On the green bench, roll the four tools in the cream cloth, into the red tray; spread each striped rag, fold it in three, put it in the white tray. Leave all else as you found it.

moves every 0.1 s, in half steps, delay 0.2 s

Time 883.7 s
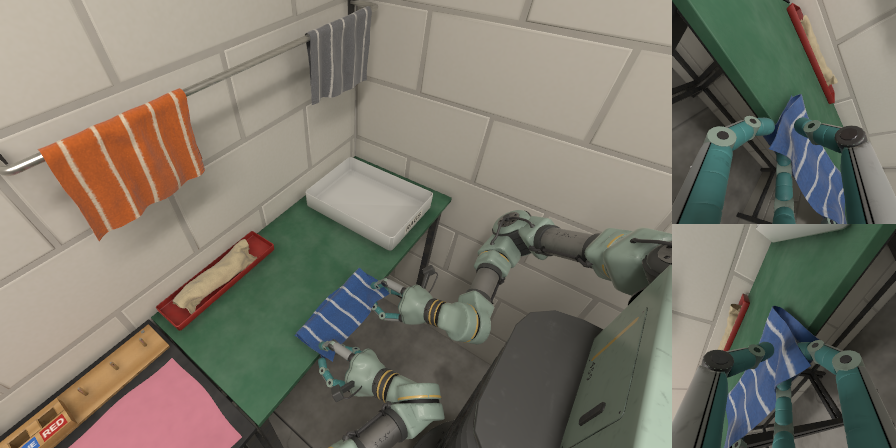C545 R523696380427537557529593477026t500479647i518511646m481511647e609664401 L492696341427537557471407523026t500521646i518490647m482490647e486655261

R509498493503500503500 L509500493503500503500t500516500
R512500492504500506500 L515500491504502506500
R515500489506500507500 L517502490506502507500
R518502488507500509500 L519502491508500508500i502499500m498499500
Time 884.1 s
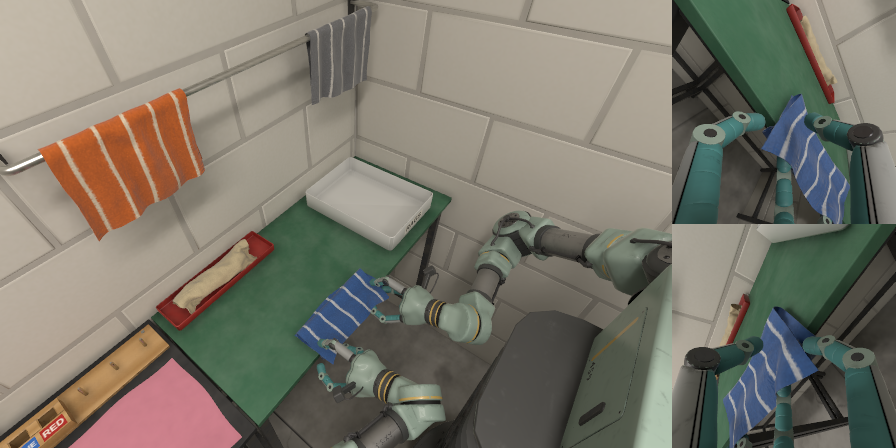C545 R524696380427536558528593478059t500461647i532518647m468518647e610665401 L492696340426536557472407522058t500538647i532482647m468482647e487656261

R518502488507500509500i501501500 L521504491508500508500
R517506490507500509500 L520506493507500509500
R513506495508500508500 L517508496507500509500
R512510497508500508500 L512510498507500509500
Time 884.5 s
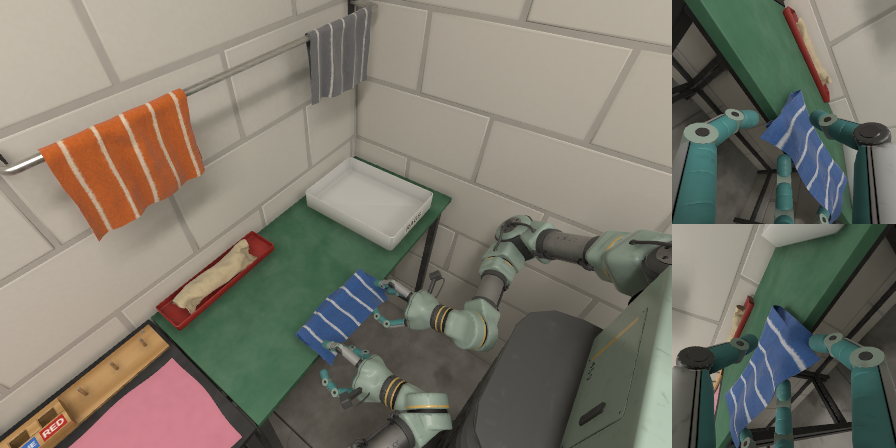C545 R526696378425530559524595481064t500460646i534520646m465520647e612668399 L495696339425530559476405518063t500540647i534480647m466480647e489661260

R508512501507500509500 L508512501507500509500
R506516500507498509500 L507516503507500509500
R504520502505498509500 L507518505506500507500
R504520502506500507500 L507520503506500507500
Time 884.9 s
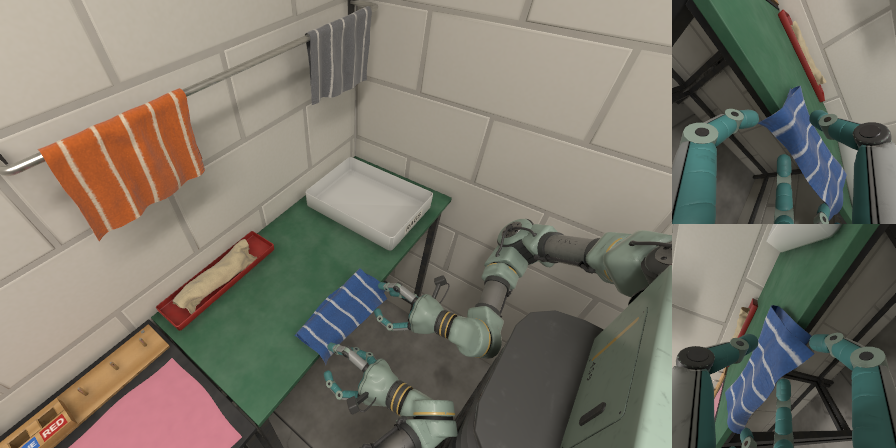C545 R528698378424524560519597486064t500460646i534520646m465520647e613669398 L497698339423523560482403514063t500540647i534480647m466480647e492664261

R504518502504500506500 L506518502504500506500
R504514502505500504500 L504514502504500506500
R502508501503500503500 L502508501
hold
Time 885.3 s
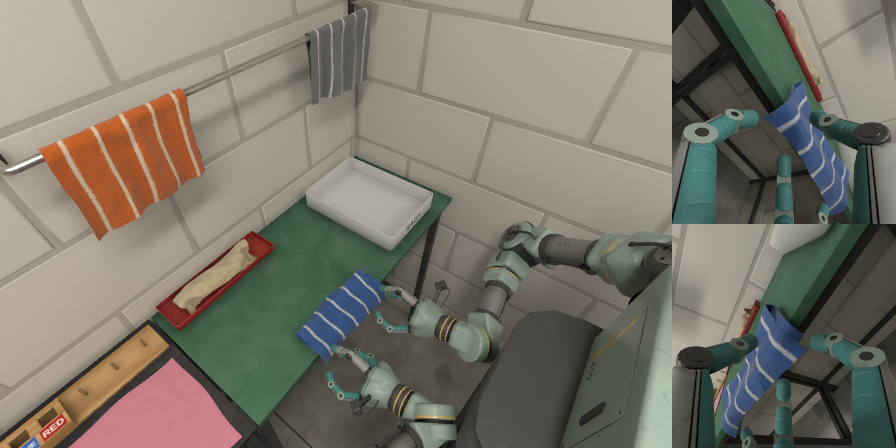C545 R529702379422519560515598489064t500460646i534520646m465520647e614671397 L498702340423518561486402511063t500540647i534480647m466480647e494667262

hold
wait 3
Rt500497500i502501500m498502500 Lt500502500i502499500m498499500
R501500498t500494500i505503500m495503500 L500500500t500506500i506497500m494497500
R500502500i505503500m495503500 L500502500m495497500
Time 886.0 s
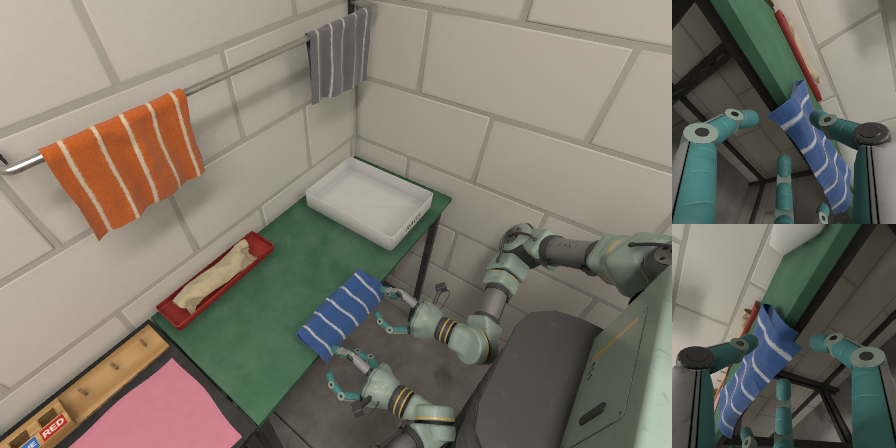C545 R529703379422517561514598490065t500459646i535520646m465520647e614671397 L498703340422517561486402511064t500540647i535480647m465480647e494667262

R497504501 L499504502
R495506502 L497504503e497492512
R494504504 L496504505
R491502505e486492503 L492500508
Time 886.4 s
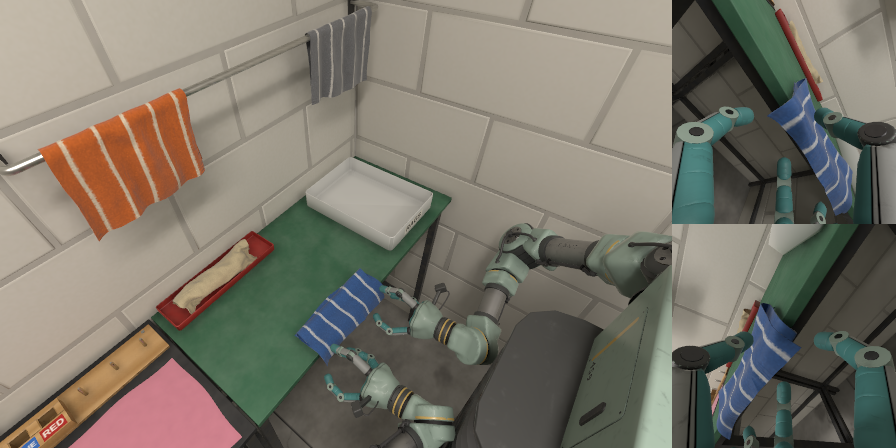C545 R528704379422517561514598490075t500454646i539523646m461523647e613671397 L498704340422517561487402511075t500546647i540477647m461477647e494667263

R491498507 L492500508
R490498509 L490498509
R490498509 L491498507
R491498507 L491496507
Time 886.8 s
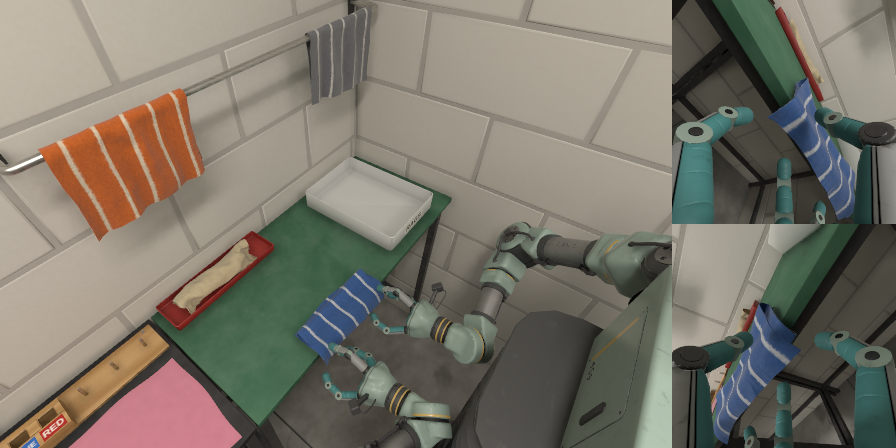C545 R526704380422517561514599490075t500454646i539523646m460523647e612670397 L496705342422517561487402511075t500546647i540477647m461477647e494666264

R491498507 L491498507
R491498507 L491498507
R491498507 L490498509
R491498507 L491496507
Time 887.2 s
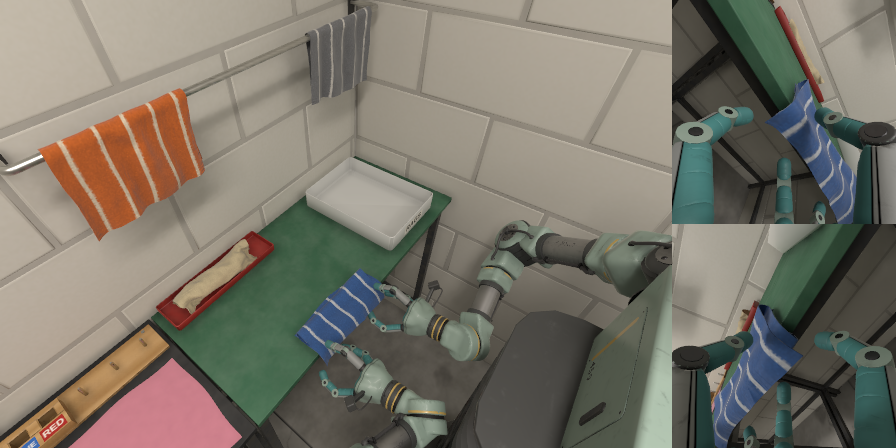C545 R525705382422517561514599490075t500454646i539523646m460523647e611669398 L494705343422517561487402511075t500546647i540477647m461477647e493665265

R491496507 L491496507
L492498503
R497496501 L497498503501500498500
L500498500
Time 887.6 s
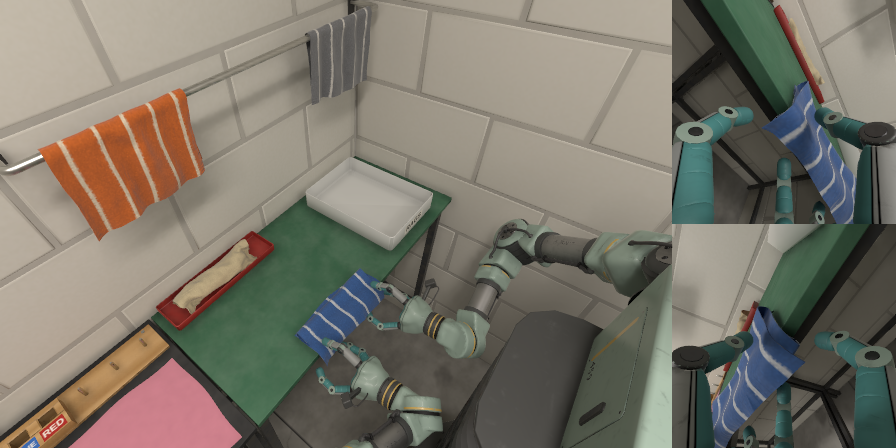C545 R523705383422517561514598490075t500454646i539523646m460523647e610668398 L492705345422517561487402511075t500546647i540477647m461477647e492664266

hold
hold
R496498494499502502500t500502500i498499500m502499500 L504498502t500497500i498501500m502501500
R493496491t500505500i496498500m504498500 L507498505t500495500i496502500m504502500
R490496487 L508496508t500495500
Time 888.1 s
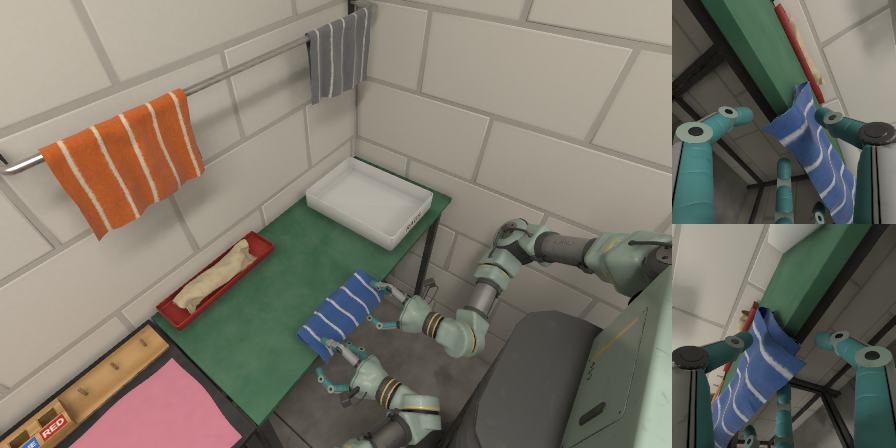C545 R523705383422517561514598490075t500454646i539523646m460523647e610668398 L492705345423518561486402511075t500546647i540477647m461477647e492663266

R492496488t500505500i496497500m504498500 L508496506499500502500t500495500i496502500m504503500
R494498489t500505500i496497500m504497500 L507496505t500495500i496502500m504503500
R497496492t500505500i496498500m504497500 L506496502t500495500i496502500m504503500
R500494496t500505500i496498500m504497500 L502494501t500495500i496502500m505502500
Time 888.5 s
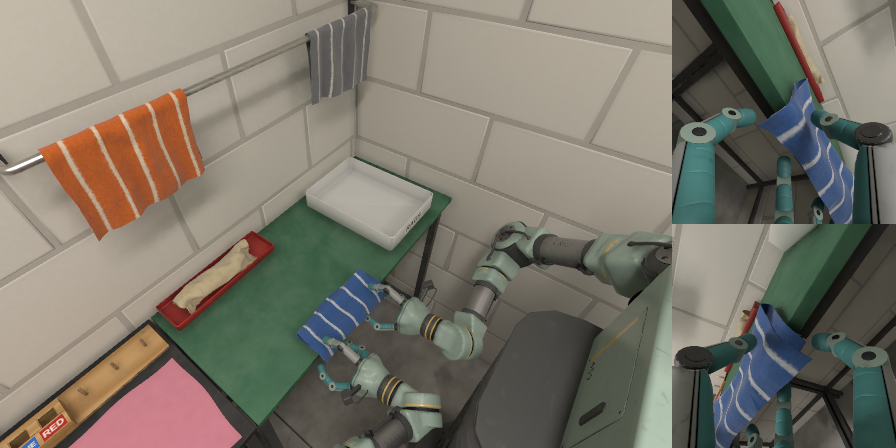C545 R521704382423517561513599489064t500460647i535520646m465520647e608670396 L494704346422518561486402511064t500539647i536480647m465480647e493664268

R503490499t500505500i496498500m505498500 L501492498t500495500i496502500m505502500
R504488502t500505500i496498500m505498500 L500488496t500495500i496503500m505502500
R505484504t500505500i496498500m505498500 L498484495t500495500i496503500m505503500
R505482504t500505500i496498500m504497500 L499482493t500495500i496503500m505503500
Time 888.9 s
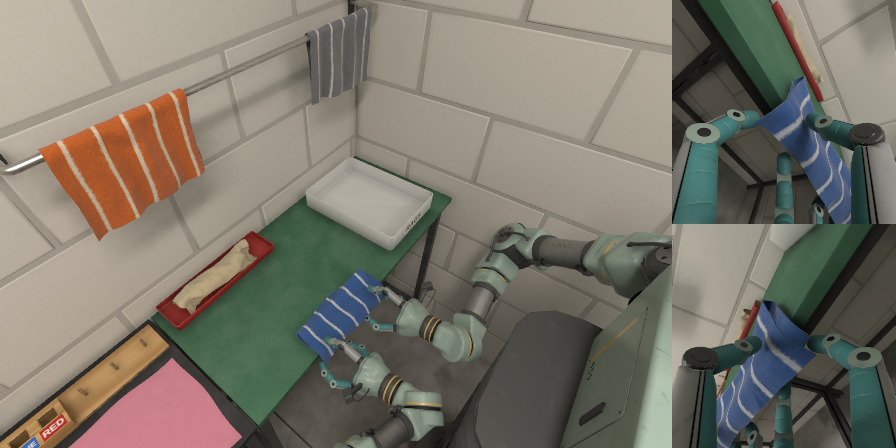C545 R521704381423517561513599489054t500466647i531518646m469518647e608670396 L494704347422517561486402511054t500534647i532482647m470482647e493664267

R506482502t500505500i496498500m504497500 L499482493t500495500i495502500m505503500
R506484502t500505500i496498500m504497500 L499484493t500495500i495502500m505503500
R506484502t500505500i496498500m505497500 L498484495t500495500i495502500m505503500
R504482502500500500500t500505500i496497500 L498484495t500495500i496503500m505503500
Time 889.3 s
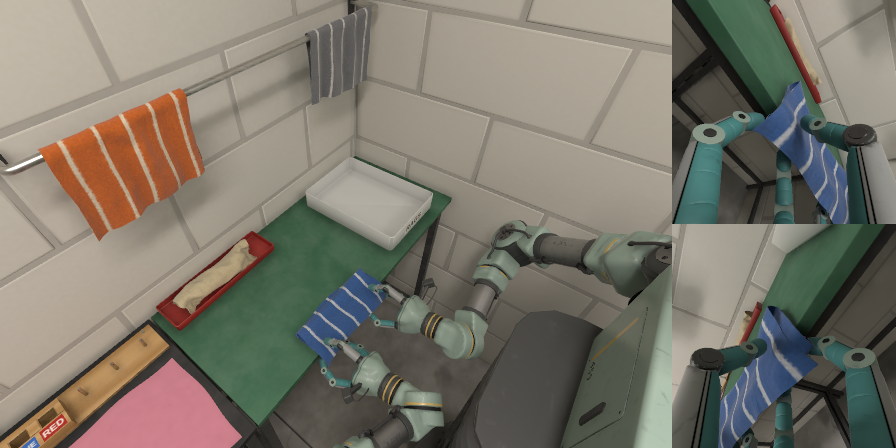C545 R521701382423517561513599489044t500472646i527516646m474515647e609669398 L493701346422518561486402511042t500527647i527485647m475486647e492663266

R506482502t500505500i496496500m506495499 L500484496t500495500i496503500m505503500
R506482502t500505500i496494499 L500486496t500495500i496503500m505503500
R505482504t500505500i495492499m507492498 L500488496t500495500i495502500m505503500
R504482502t500505500e495488507 L500490496t500495500i495502500m505503500
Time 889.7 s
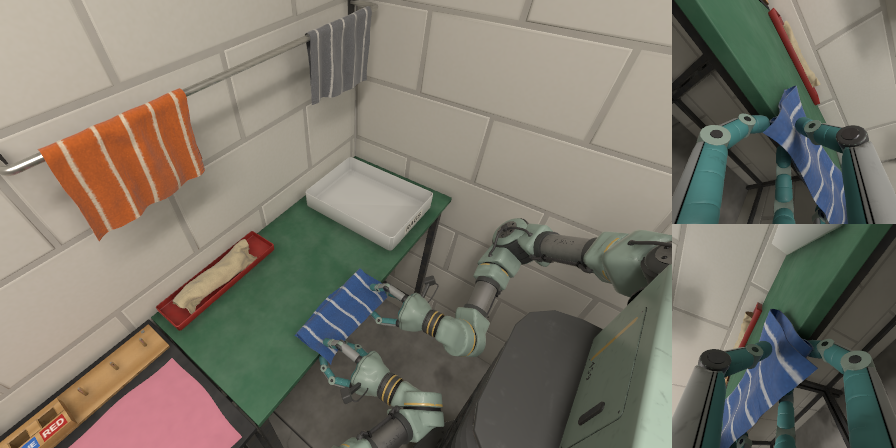C545 R522700383423518561514598488040t500479646i523520648m474520649e610668398 L493699345423518561486402511029t500521647i521488647m481489647e491662265

R504482502t500505500i496490499m507490498 L500490496t500495500i495502500m505503500
R504482502t500505500i495489498 L501490498t500495500i496503500m505503500
Rt500505500i495488498m508488497 L501492498t500495500i496503500m505504500
R502484501t500505500i495486498m509487497 L501492498t500495500i495503500m505504500
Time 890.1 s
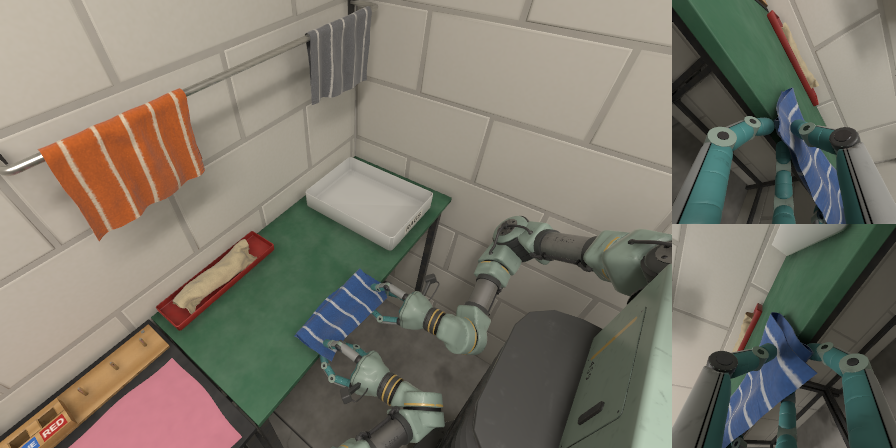C545 R522699383423519561514598488038t500485647i521523649m474523649e610667399 L493698345422518561486402511017t500515647i516490647m487491647e491662265

R502482501t500505500i495486498 Lt500495500i495503500m505504500
Rt500505500i495486498 L501494498t500494500i495503500m505504500
Rt500505500i494485498m510486497 L501494498t500494499i494504499m506504499
Rt500505500i494484498 Lt500498499i494504499m507505498
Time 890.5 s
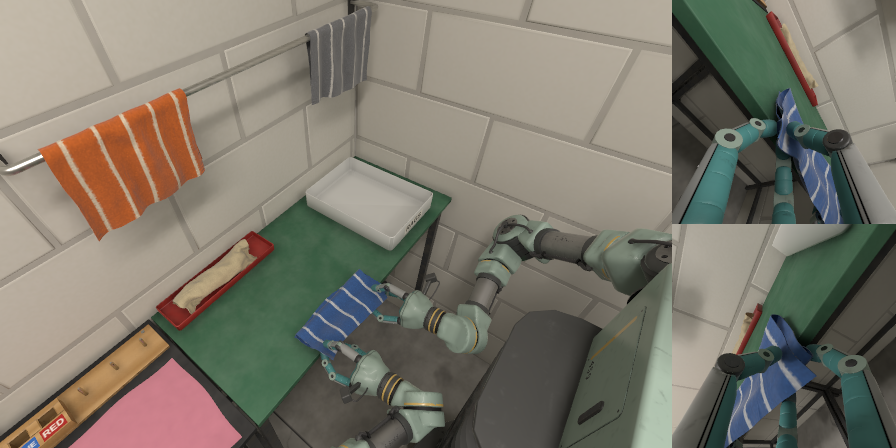C545 R523699383423519561515598488035t500490647i520524649m474524650e610666400 L493697345423518561486402511010t500511647i513492648m490493648e491661265

Rt500505500i493484497 Li493505499m503504498
Rt500505500i492483497m511485496 Lt500490495i489507494m511508493
Rt500505500i492483497m511484496 Lt500477487i475515481m526516480
R500484500 Lt500467478i464521466m537522465
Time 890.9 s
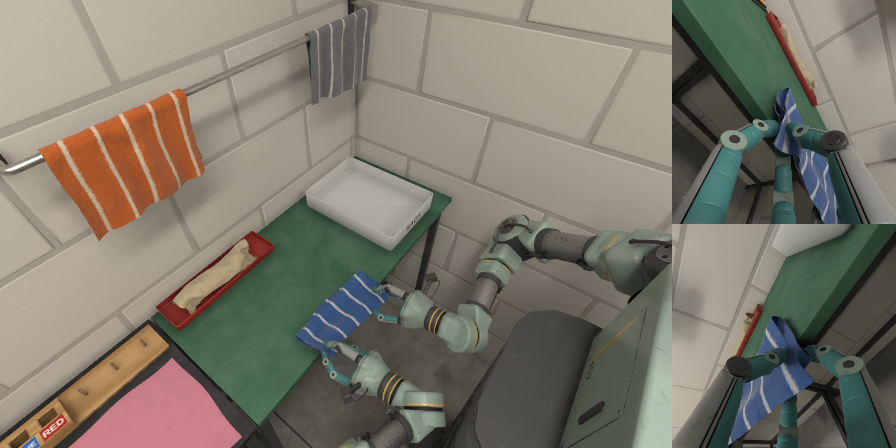C545 R523699383423519561515598488031t500496647i519524650m474524650e610666400 L493697344423518561486402511008t500512648i511493649m491494649e491661264

Ri491481496m511484496 Lt500465475i462523461m540524459
Ri491481496 Lt500466475i463523463
Rm512483496 Li465522465
Ri490480496m508485496
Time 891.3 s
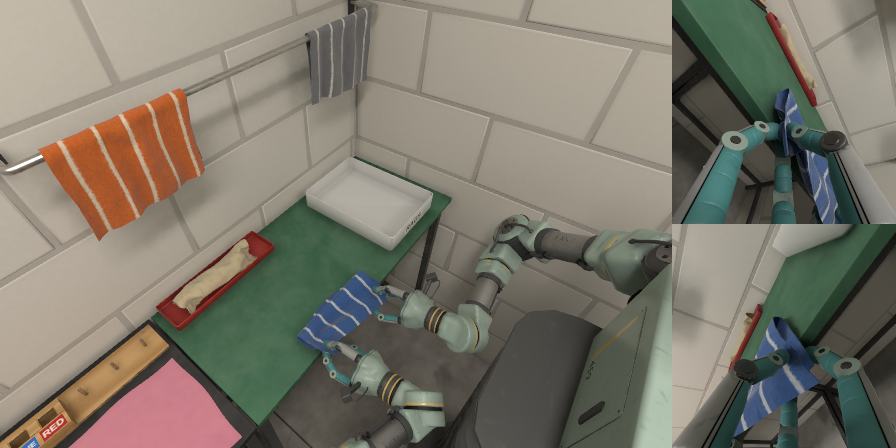C545 R523698383423519561515598488028t500498648i517524651m475525651e610666400 L493697345422518561486402511003t500509647i508494646m492493648e491661265

hold
Ri489480496
Ri489479495
Ri488478495
Ri488478495
Ri488478495m507486496
R501484498i487477494
